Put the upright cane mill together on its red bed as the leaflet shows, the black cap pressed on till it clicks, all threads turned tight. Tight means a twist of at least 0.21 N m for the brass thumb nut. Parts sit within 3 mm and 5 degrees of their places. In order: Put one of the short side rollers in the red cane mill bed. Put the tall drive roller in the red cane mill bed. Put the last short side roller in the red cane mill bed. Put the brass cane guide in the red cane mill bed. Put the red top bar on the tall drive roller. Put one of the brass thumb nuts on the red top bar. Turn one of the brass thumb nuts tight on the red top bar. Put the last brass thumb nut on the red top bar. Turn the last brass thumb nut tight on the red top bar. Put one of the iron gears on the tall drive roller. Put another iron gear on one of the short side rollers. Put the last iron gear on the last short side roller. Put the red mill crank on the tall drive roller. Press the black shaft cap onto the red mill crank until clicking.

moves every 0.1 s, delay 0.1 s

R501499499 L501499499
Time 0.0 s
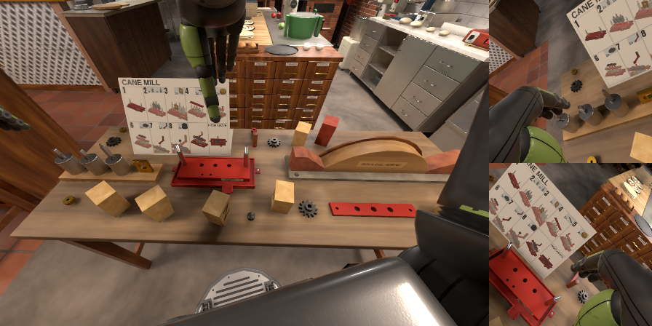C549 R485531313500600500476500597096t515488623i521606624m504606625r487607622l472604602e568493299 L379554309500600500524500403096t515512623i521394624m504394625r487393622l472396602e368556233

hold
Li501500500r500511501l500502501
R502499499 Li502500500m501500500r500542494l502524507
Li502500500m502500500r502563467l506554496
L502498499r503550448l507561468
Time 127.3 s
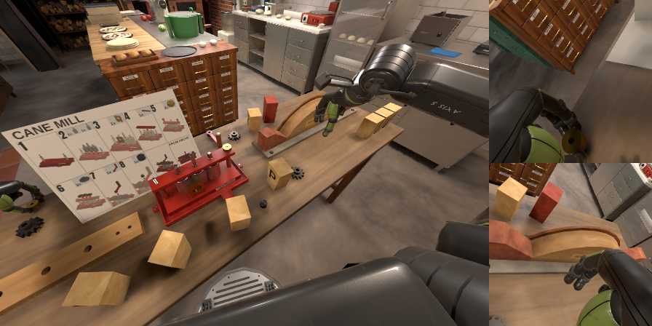C549 R561577357500600500502500600057t515511624i524583626m506582625r490540566l479539559e621540285 L325624312500600500509500400022t515472624i524436626m506435625r490460560l479460554e367559228

L503498500
hold
Lr500499499l500499499
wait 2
L501491499i499510497r499499499l500499499
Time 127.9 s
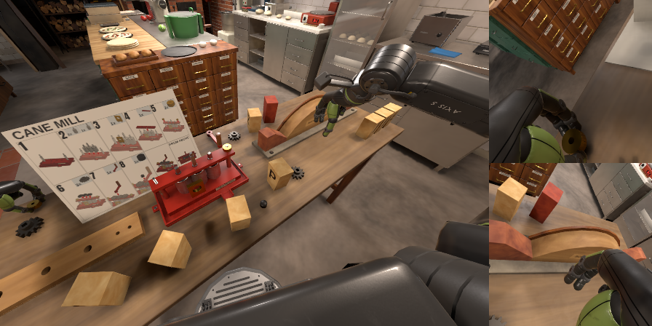C549 R561577357500600500502500600057t515511624i524583626m506582625r490540566l479539559e621540285 L325624312500600500509500400022t515472624i524436626m506435625r490459557l478459552e367559228

L501483499
L501474500
L501467500
L501458499
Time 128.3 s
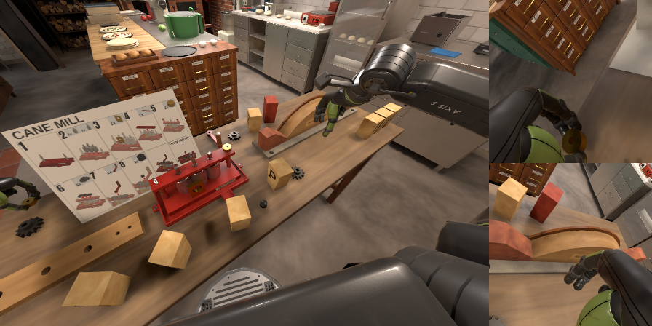C549 R561577357500600500502500600057t515511624i524583626m506582625r490540566l479539559e621540285 L326618312499600500509500400022t515472624i524436626m506435625r490458556l478458551e367557227

L501451499
L501447500
Re500500500 L502447500500500499500e500486504
L503447500e500486507
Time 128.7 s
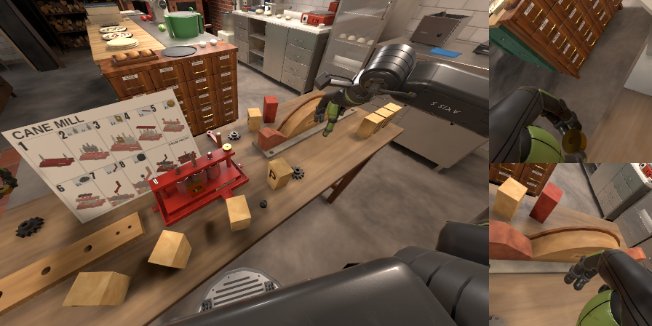C549 R561577357500600500502500600057t515511624i524583626m506582625r490540566l479539559e621540285 L325598312499600500509500400022t515472624i524436626m506435625r490458556l478458551e367553225

L505447500e501485507
L515451500500499500500
L527456501500497500500
L539470501500495500500
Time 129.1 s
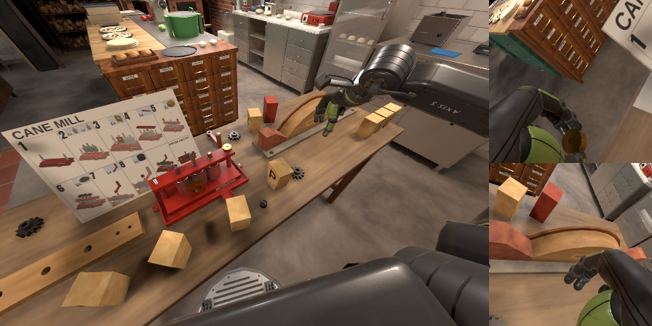C549 R561577357500600500502500600057t515511624i524583626m506582625r490540566l479539559e621540285 L328576312500600500510500400022t515472624i524436626m506435625r490458556l478458551e367547226

L547482501500493500500
L551491500500493500500
L553496501500493499500
L554499501500493499500
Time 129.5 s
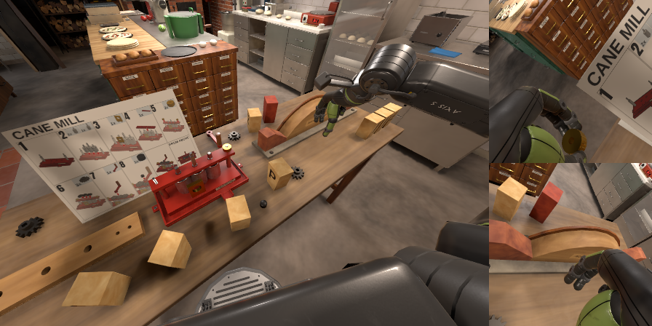C549 R561577357500600500502500600057t515511624i524583626m506582625r490540566l479539559e621540285 L347568312499600500519500402022t515472624i524436626m506435625r490458556l478458551e367547221

L554499501500493499500
L553498501500494499500
L554498502500494499500
L554499502500493500500
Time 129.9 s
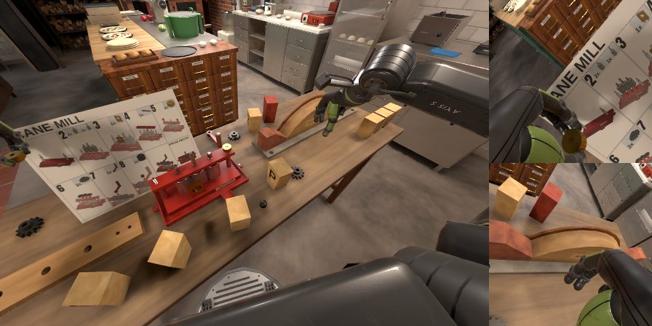C549 R561577357500600500502500600057t515511624i524583626m506582625r490540566l479539559e621540285 L370568313499600500529500404022t515472624i524436626m506435625r490458556l478458551e367547220

L553499501500493500500e501491518
L553498501500493499500
L554498501500493499500
L553499500500493499500
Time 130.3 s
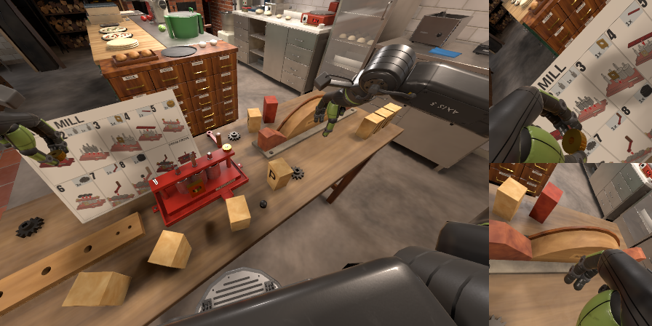C549 R561577357500600500502500600057t515511624i524583626m506582625r490540566l479539559e621540285 L393568314499600501540501408022t515472624i524436626m506435625r490458556l478458551e367544228

L553499500500493499500
L553499501499493499500e514484544
L553500501499493499500e519481546
L552504500500492500500e524483548
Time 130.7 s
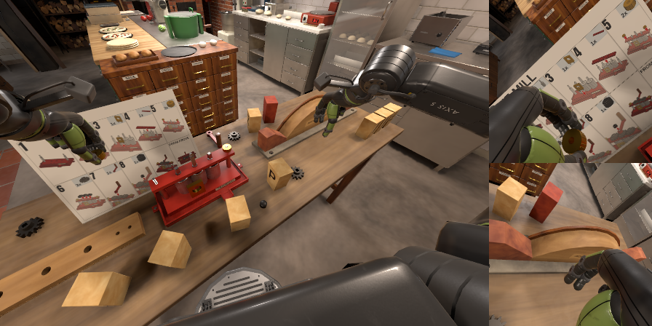C549 R561577357500600500502500600057t515511624i524583626m506582625r490540566l479539559e621540285 L416568314499600500549501413022t515472624i524436626m506435625r490458556l478458551e371538245

L548510500500493500500e526483543
L533526500i498510496r500499499e520491529
L517539499500498499500e509505516
L506539498500499499500e502517510
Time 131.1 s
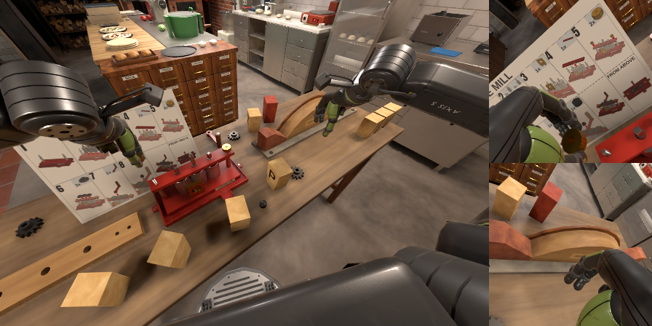C549 R561577357500600500502500600057t515511624i524583626m506582625r490540566l479539559e621540285 L435574315498600500557501418022t515472624i524436626m506435625r490458556l478458551e380532262

L500531498e500515505
L499517498e499508501
hold
hold
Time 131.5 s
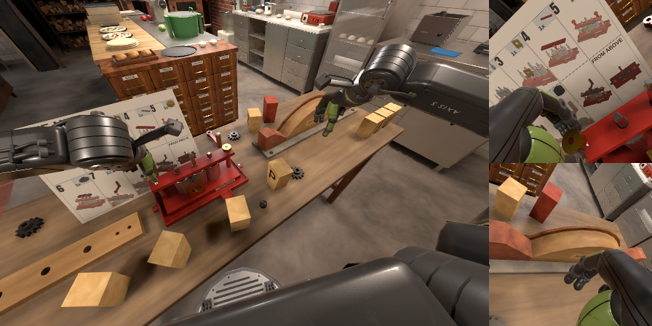C549 R561577357500600500502500600057t515511624i524583626m506582625r490540566l479539559e621540285 L437587315499600500558501418022t515472624i524436625m506435625r490457556l478458551e381537265

hold
hold
hold
L498499499
L498500499
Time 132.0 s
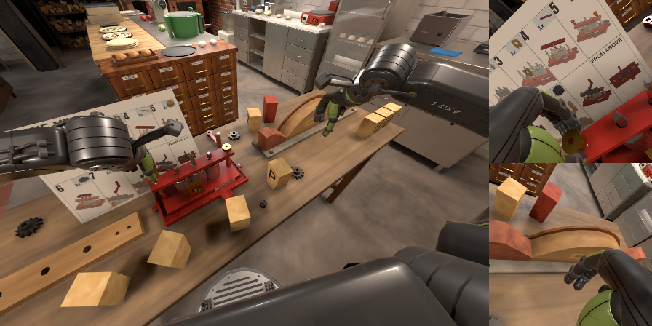C549 R561577357500600500502500600057t515511624i524583626m506582625r490540566l479539559e621540285 L437587315499600500558501418022t515472624i524436625m506435625r490457556l478458551e381537265

hold
L499499499
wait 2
L496501500500500501500
L494504502499500501500
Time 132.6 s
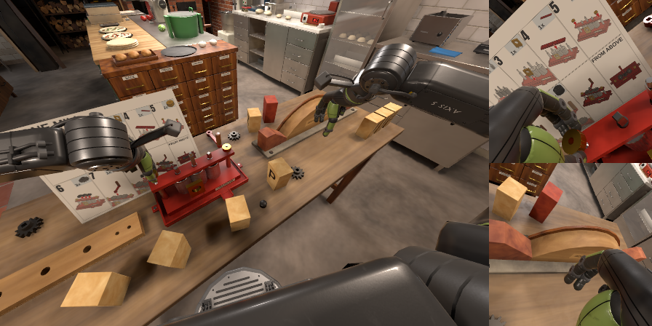C549 R561577357500600500502500600057t515511624i524583626m506582625r490540566l479539559e621540285 L436587315499600500558501418022t515472624i524436625m506435625r490457556l478458551e381538265

L495505501
L498504500
L499504499
L500504498
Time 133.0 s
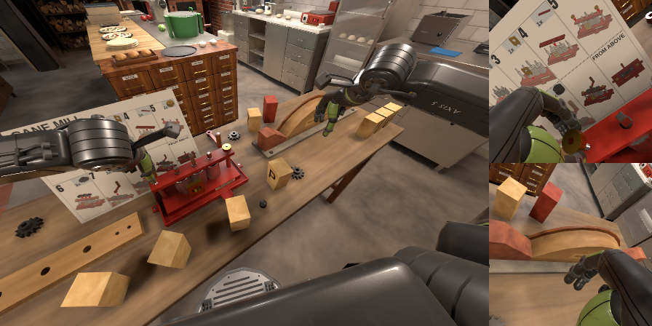C549 R561577357500600500502500600057t515511624i524583626m506582625r490540566l479539559e621540285 L435589315498600499558500418022t515472624i524436625m506435625r490457556l478458551e380539264

hold
L500500499
hold
hold
hold
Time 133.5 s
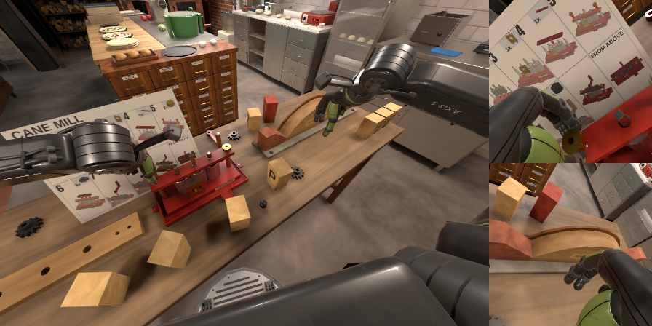C549 R561577357500600500502500600057t515511624i524583626m506582625r490540566l479539559e621540285 L435591315498600499558500418022t515472624i524436625m506435625r490457556l478458551e380539265

hold
hold
L500499498
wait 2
L501501498
L501504498500500501500
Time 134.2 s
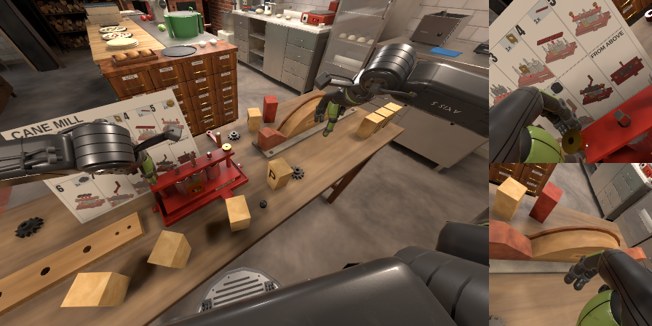C549 R561577357500600500502500600057t515511624i524583626m506582625r490540566l479539559e621540285 L435591315498600499558500418022t515472624i524436625m506435625r490457556l478458551e380539264

L501506499
L501507499t502484496m500510496
hold
hold
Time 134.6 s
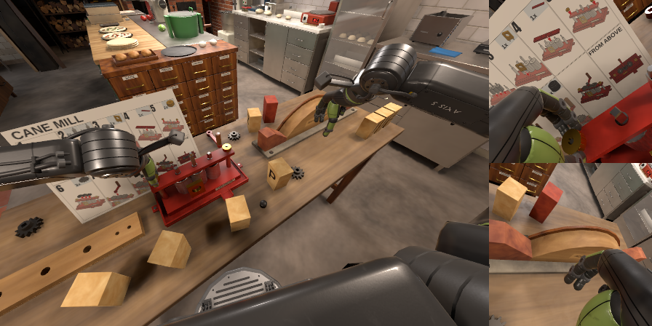C549 R561577357500600500502500600057t515511624i524583626m506582625r490540566l479539559e621540285 L435594315497600499558501419022t514472624i524436625m506435625r490457556l478458551e381541265

L501499498
hold
L501499498500504500500
L501499498499522499500
L500499498499541499500
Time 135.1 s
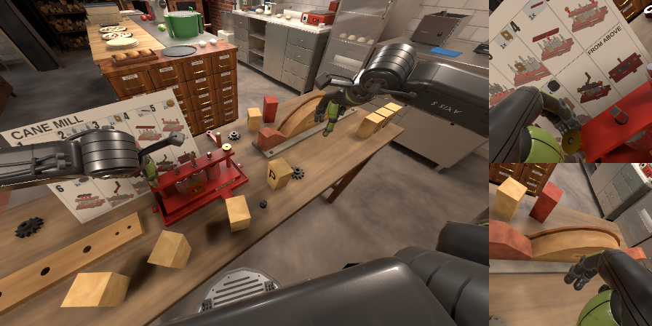C549 R561577357500600500502500600057t515511624i524583626m506582625r490540566l479539559e621540284 L435594315497600499556501417022t514472624i524436625m506435625r490457556l478458551e380541265

L500499498500549499500e477507455
L500499498500547500500
L500498499501531500500
L500498499501512499500
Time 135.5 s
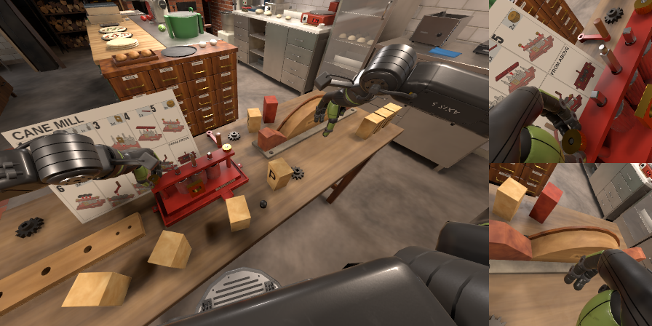C549 R561577357500600500502500600057t515511624i524583626m506582625r490540566l479539559e621540285 L435594315497600499495498400022t515472624i524436625m506435625r490457556l478458551e372544249

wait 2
Lt501486497i498508498m500507497
Lt500495499i499503499m500503499
Lt500501500i500499500m500499500
L500499499t500503500i500497500m500497500
Lt500504500i500495500m500495500
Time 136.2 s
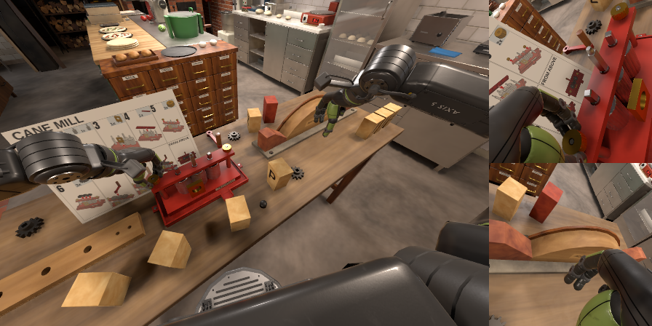C549 R561577357500600500502500600057t515511624i524583626m506582625r490540566l479539559e621540285 L435594315498600499485499401024t515474625i524435625m506434625r490457556l478458551e370545246

Lt500507500i500492500m500492500r500501502l500501501
Lt500505500i500494500m500494500r500502506l501502505
Lt500502500m500497500r500501504l500501504
Lr500501507l500501503
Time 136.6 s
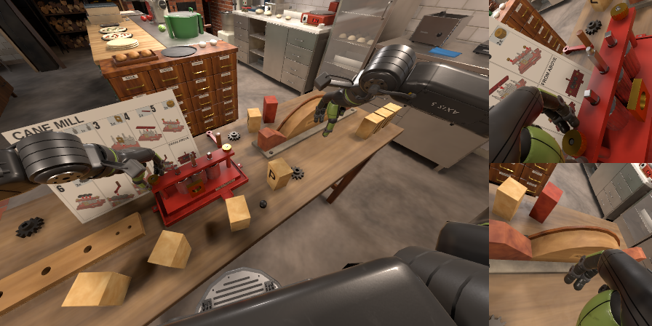C549 R561577357500600500502500600057t515511624i524583626m506582625r490540566l479539559e621540285 L435594315498600499485499401038t515480625i524428625m506427625r490459558l478460552e370545246

Ll501502503
L498499499r500501505
L491498499503500499500r500500502l501501502
L482497500506500498500l500500501
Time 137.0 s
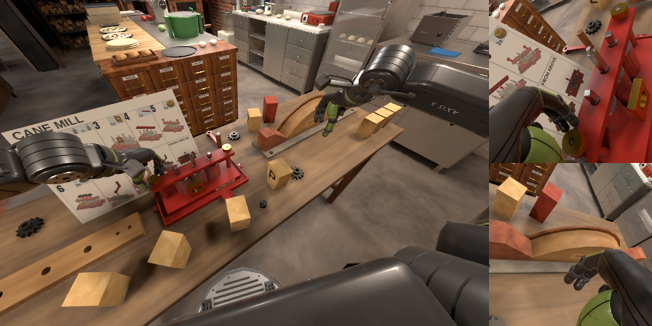C549 R561577357500600500502500600057t515511624i524583626m506582625r490540566l479539559e621540285 L435594315498600499485499401038t515480625i524427625m506426625r490460565l479462557e370545246

L477497500507500498500l500499501
L478497499507500498500
L486498499505500499500l500499501
hold
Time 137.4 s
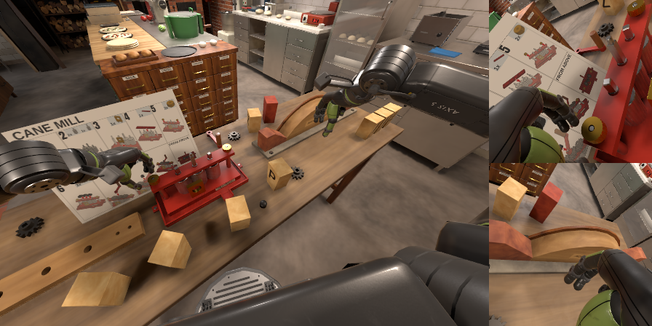C549 R561577357500600500502500600057t515511624i524583626m506582625r490540566l479539559e621540285 L427593316501600509485509402038t515480625i524427625m506426625r490460566l479461558e367548235

hold
L501499500
hold
hold
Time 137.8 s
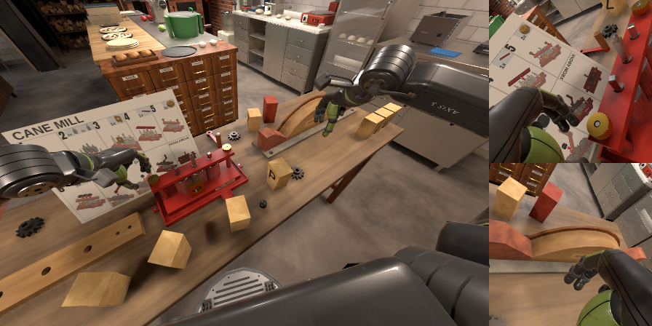C549 R561577357500600500502500600057t515511624i524583626m506582625r490540566l479539559e621540285 L426593316501599510485510402038t515480625i524427625m506426625r490460566l478461559e367548233

Lt500494500i500504500m500505500
hold
Lt500494500i500504500m500505500
Lt500494500i500504500m500505500
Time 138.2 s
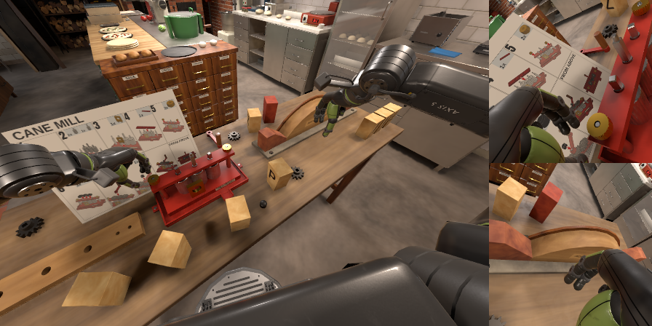C549 R561577357500600500502500600057t515511624i524583626m506582625r490540566l479539559e621540285 L426593316501599510485510402029t515475625i524431625m506431625r490460566l478461559e367548233

Lt500495500i500504500m500505500
Lt500495500i500504500m500505500
Lt500495500i500505500m500505500
Lt500495500i500504500m500505500
